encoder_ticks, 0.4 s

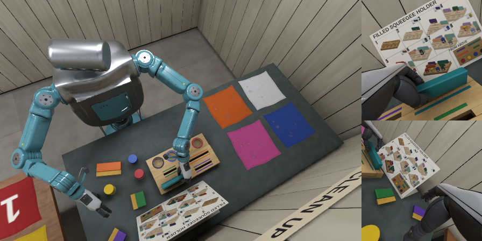R joints 53 47 -38 106 50 -67 21, 579 -236 973, 16 7 -99, 93 33 17, 95, tips 15 -8 124, 21 101 126, 4 103 126. L joints 79 37 -84 83 47 -51 68, 638 166 886, 5 -25 -97, -100 -10 -3, 15, tips 15 -30 125, 20 -59 126, 5 -61 125. Torso joints 294. Base. Camera 761 25 2016, -34 24 -91, 48 88 6
2656,2588,1614,3255,2612,1284,2290,95,15,-8,124,21,101,126,4,103,126,2942,2470,1094,2998,2586,1471,2827,15,15,-30,125,20,-59,126,5,-61,125,294,0,0,2048

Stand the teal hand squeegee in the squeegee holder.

2656,2588,1614,3255,2612,1284,2290,95,15,-9,124,21,102,126,4,103,126,2938,2468,1095,2994,2580,1475,2830,0,19,-50,119,20,-47,121,5,-55,122,294,0,0,2048
